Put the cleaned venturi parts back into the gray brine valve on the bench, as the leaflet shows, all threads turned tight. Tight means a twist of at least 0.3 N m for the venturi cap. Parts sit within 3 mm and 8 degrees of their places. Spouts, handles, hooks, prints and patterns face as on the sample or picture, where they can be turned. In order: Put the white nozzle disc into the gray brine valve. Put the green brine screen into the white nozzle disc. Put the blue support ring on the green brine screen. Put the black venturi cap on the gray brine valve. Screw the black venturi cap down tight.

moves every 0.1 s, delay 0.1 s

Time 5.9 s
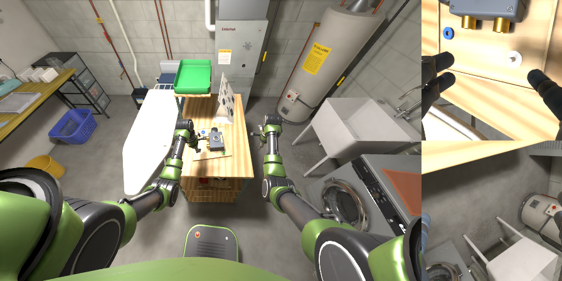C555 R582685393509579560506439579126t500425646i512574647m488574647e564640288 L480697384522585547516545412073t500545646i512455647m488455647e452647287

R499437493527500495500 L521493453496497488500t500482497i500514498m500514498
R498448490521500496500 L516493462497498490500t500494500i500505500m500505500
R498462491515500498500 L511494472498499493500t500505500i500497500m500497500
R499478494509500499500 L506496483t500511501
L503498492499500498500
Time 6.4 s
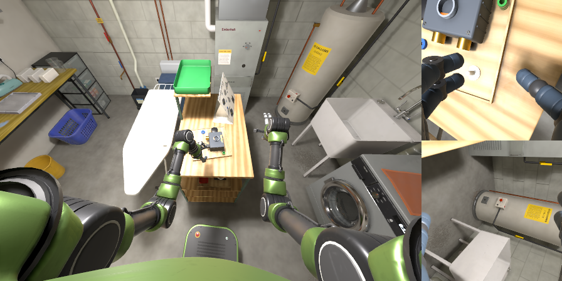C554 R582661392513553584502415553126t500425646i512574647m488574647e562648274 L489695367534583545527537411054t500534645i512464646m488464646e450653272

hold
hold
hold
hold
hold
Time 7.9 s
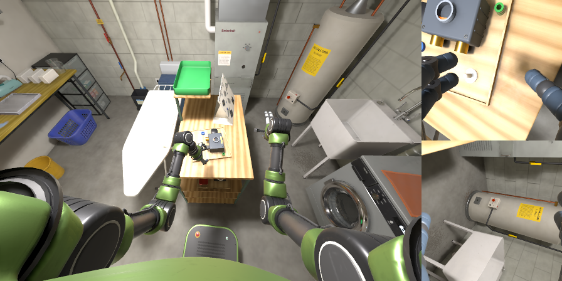C554 R582656392514548587501412548126t500425646i512574647m488574647e562649274 L490693365536582544528536411069t500544645i512458646m488458646e450653272

B544496500
B548495500
B548495500
B545496500
R499497494 B539497500
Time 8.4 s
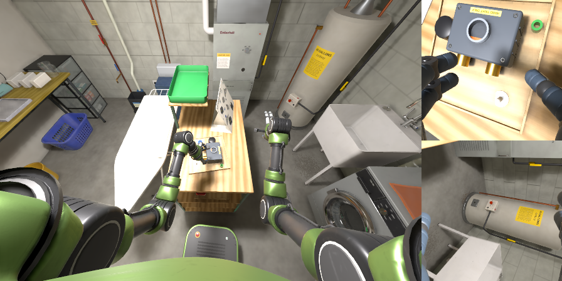C555 R582658391514549586501413549126t500425646i512574647m488574647e561648269 L490694363536583543528535411069t500544645i512458646m488458646e449653267

B531497499
B522498499
B511499500
hold
hold
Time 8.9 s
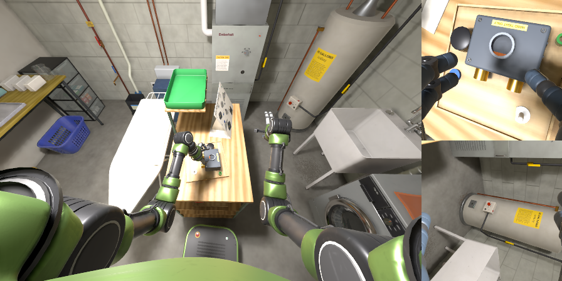C555 R581657390514548586501413549126t500425646i512574647m488574647e561649270 L490694362536583544528535411069t500544645i512458646m488458646e450653268

hold
hold
hold
hold
hold
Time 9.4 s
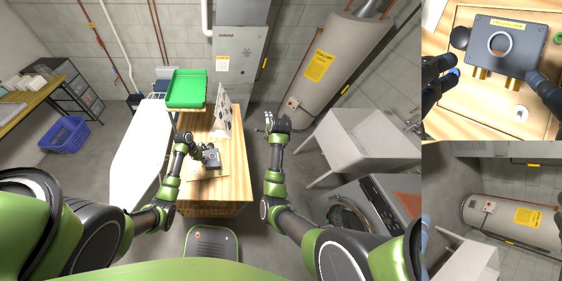C554 R582657391514548587501413548126t500425646i512574647m488574647e562648273 L490694364536583544528535411069t500544645i512458646m488458646e450653271

hold
hold
L499500498
L500502499
hold
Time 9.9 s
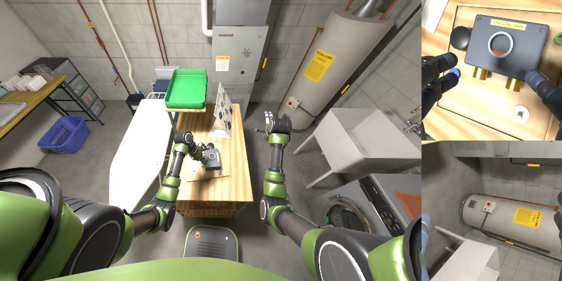C554 R582657391514548587501413548126t500425646i512574647m488574647e562648273 L490694363536583544528535411069t500544645i512458646m488458646e450653270

L500501500
hold
hold
hold
L496503496498496502500t500496500i500505500m500505500
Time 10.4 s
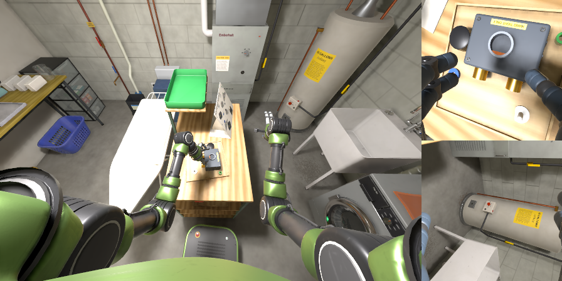C555 R582657391514548587501413549126t500425646i512574647m488574647e561648272 L490695364536583544528535411069t500544645i512458646m488458646e450653270

L492509494496492504500t500488500i500512500m500512500
L485518489491483508500t500488500
L478527484486476511500t500492499i500506500m500506500
L472534480481469513500t500498500
L468538478478466513500t500493499i500505500m500505500
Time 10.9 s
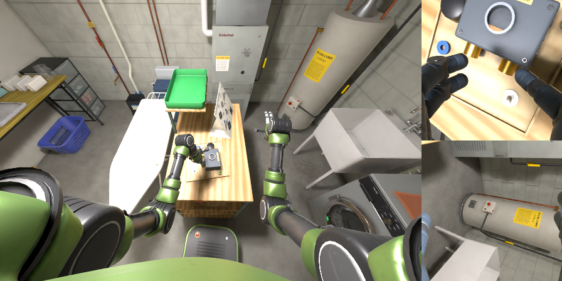C554 R582657391514548587501413549126t500425646i512574647m488574647e562648272 L485700361522589541540530413048t500533645i512468646m488468646e450653269

L468538479477466511500t500483496i500513498m500513498
L470535481478468508500t500496500i500503500m500503500
L476527486483475505500t500504501i500498500m500498500
L483518490488483503500i500494501m500494501
L491509494494491502500t500506501
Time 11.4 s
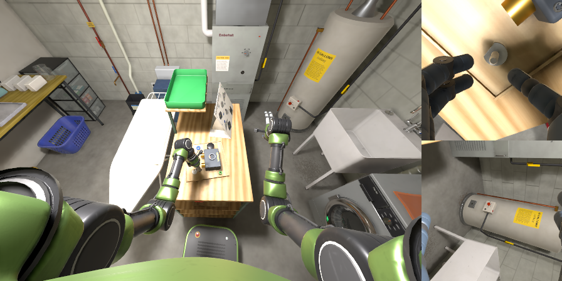C555 R582657391514548586501413549126t500425646i512574647m488574647e562648272 L471717351493599510576512436038t500527645i512472646m488472646e449653271

hold
hold
hold
hold
hold
hold
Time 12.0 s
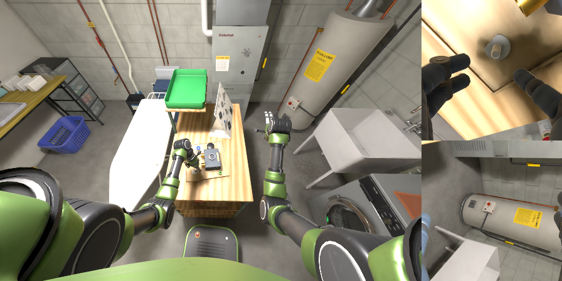C554 R582657391514548587501413549126t500425646i512574647m488574647e562648273 L469719350491599506579511440044t500531645i512470646m488470646e449653272

hold
L500499500
hold
hold
L500500499
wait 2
L500508499t500495500i500504500m500504500
L500517499
L501523499i500504500m500504500
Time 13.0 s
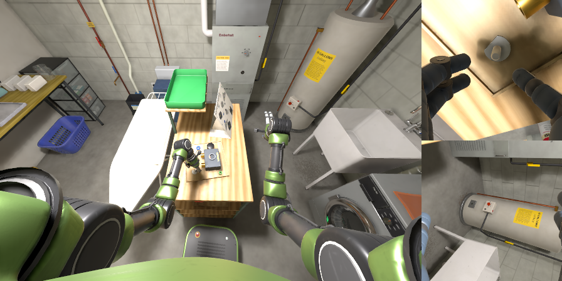C554 R582657391514548587501413549126t500425646i512574647m488574647e562648273 L470721351491599507579511440041t500529645i512471646m488471646e449653272

L501523499t500496500i500504500m500504500
L500518499500500499500t500496500i500504500m500504500
L500512499t500496500i500504500m500504500
Lt500496500i500504500m500504500
L500502499t500496500i500504500m500504500
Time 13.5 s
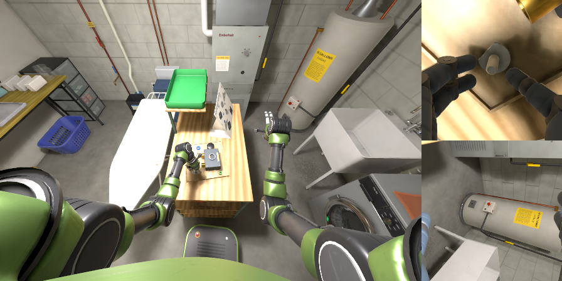C555 R582657391514548586501413549126t500425646i512574647m488574647e562648272 L470729351492599506579510440029t500523645i512477646m488477646e449652274

Lt500496500i500504500m500504500
Lt500496500i500504500m500504500
Lt500496500i500504500m500504500
Lt500496500i500504500m500504500
Lt500496500i500504500m500504500
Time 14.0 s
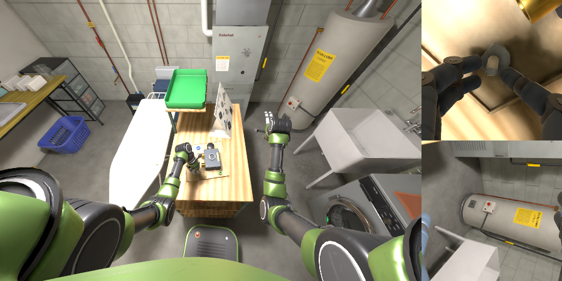C554 R582657391514548587501413549126t500425646i512574647m488574647e562648272 L470729351492599506579510440019t500518645i512482646m488482646e449652274

Lt500496500i500504500m500504500
Lt500496500i500504500m500504500
Lt500496500i500504500m500504500
Lt500496500i500504500m500504500
Lt500501500i500499500m500504500
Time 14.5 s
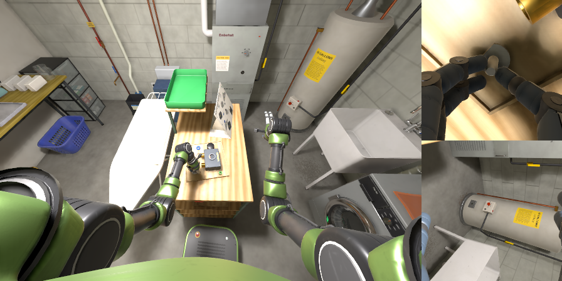C554 R582657391514548587501413549126t500425646i512574647m488574647e562648272 L470729351492599506579510440008t500512645i512487646m488488646e449652274

Lt500501500i500499500m500504500
Lm500504500
Lm500504500
Lt500499500i500501500m500499500
Lt500495498i500504499m500502499
L500498499t500494498i500505499m500502499
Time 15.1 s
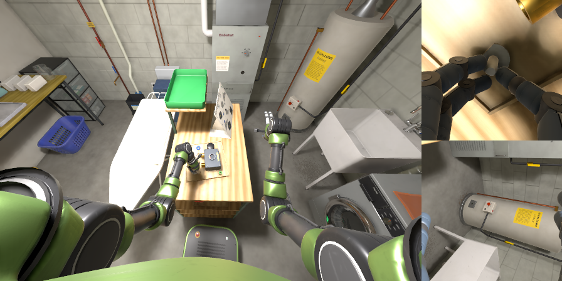C554 R582657391514548587501413549126t500425646i512574647m488574647e562648272 L470729351492599506579510440005t500513646i512487647m488494646e449652274

L500492500m500503499
L502483501500498500500i500505498
L508468505501489500500i500506498
L518455510501477501500
L531452518502460501500
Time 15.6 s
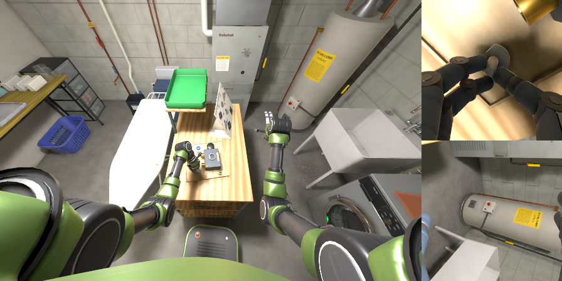C555 R582657391514548587501413549126t500425646i512574647m488574647e562648272 L471724351492599506582510443001t500510645i512487647m488495645e450652273

L542457525503447501500
L550471530503437501500
L554484532503432502500
L553494532503433502500
L549498530503439502500
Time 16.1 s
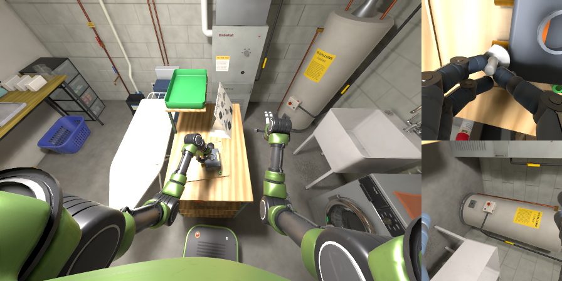C554 R582657391514548587501413549126t500425646i512574647m488574647e562648273 L488709362485599500597515517001t500510645i512487647m488496645e454651276

L538499523503453501500
L526500515502468501500
L513501507501482501500
L504503502
L500504499
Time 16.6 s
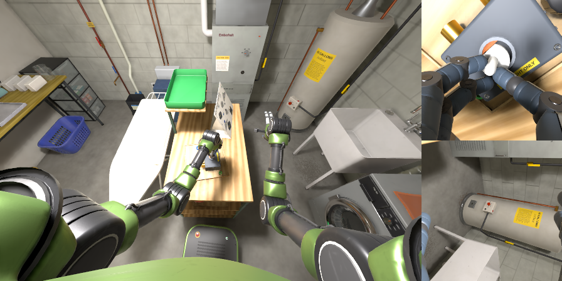C555 R581657391514548586501413549126t500425646i512574647m488574647e561648272 L503708372485599492565516574001t500510645i512487647m488496645e463646285

hold
L499502499
hold
hold
hold
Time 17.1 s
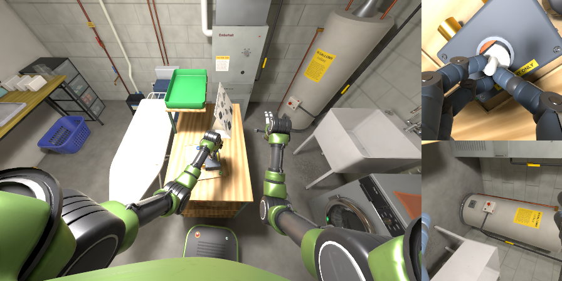C555 R582657391514548587501413549126t500425646i512574647m488574647e561648272 L504710372485598492564516575001t500510645i512487647m488496645e464646285

R499499499 L500501499500505503500
L500503499499509506500
L500504499499509506500
L500504499499505503500
L500503499
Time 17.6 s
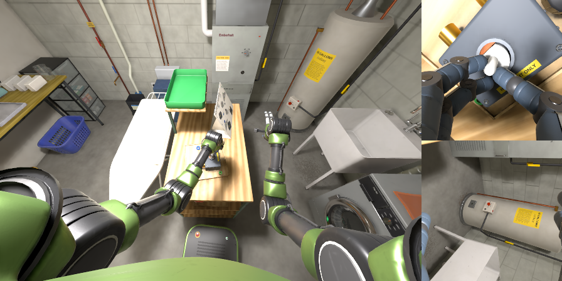C554 R582657391514548587501413549126t500425646i512574647m488574647e561648272 L504711372479597492568520570001t500510645i512487647m488496645e465645286

L500503499
L499502499500500498500
L498502499501500495500t500497499i500507497
L497502499501500493500
L496502499501500493500
